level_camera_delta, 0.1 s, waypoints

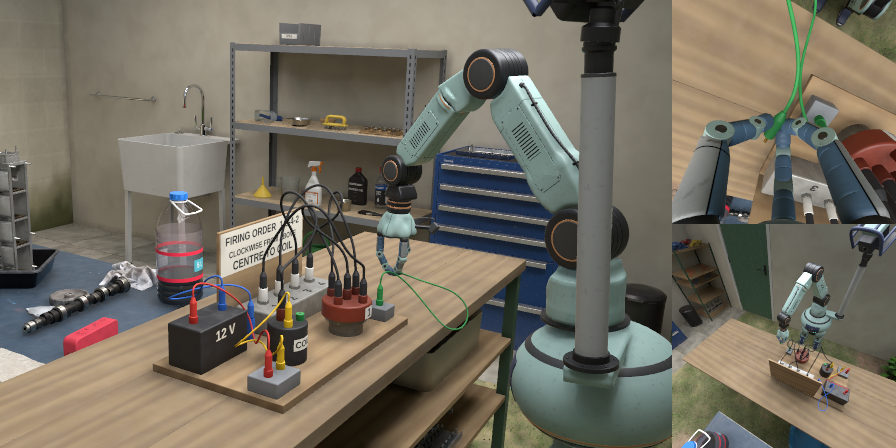R 161 529 1718, -2 100 2, -60 0 -80, 5, tips 0 -22 146, 5 2 147, -5 2 147. Base. Camera 1491, 1 24 97, 100 -3 0

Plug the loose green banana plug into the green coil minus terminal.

R516486471500537500515t500519491i473485477m528485477 B500500500
